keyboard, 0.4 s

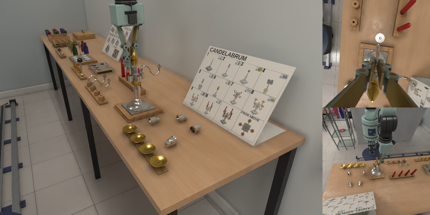R -140 290 1021, 0 100 0, 86 0 51, 9. Base. Camera 507, -1 45 89, 100 2 0

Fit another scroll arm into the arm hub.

> f2 z24
